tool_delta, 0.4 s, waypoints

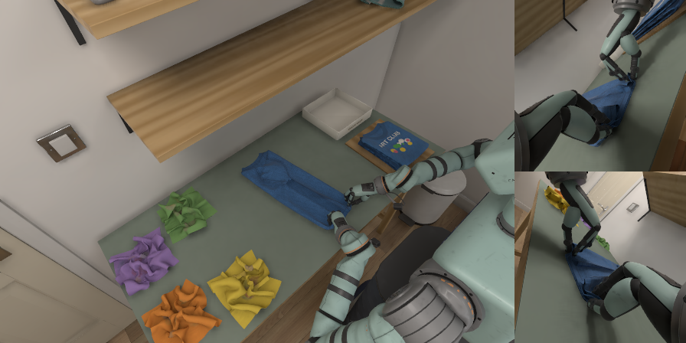R 272 925 572, -34 94 3, -94 -34 8, 0, tips 14 27 103, 18 39 104, 3 39 105. L 202 925 491, -9 94 34, 24 35 -91, 0, tips 13 -31 104, 18 -43 106, 3 -41 106. Base. Camera 1720, -5 78 62, 100 7 0

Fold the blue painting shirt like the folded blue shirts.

R498501504500500500500t504532484i497477486m501487493 L499499503499500500500t504467481i496527485m502514492 B500500500
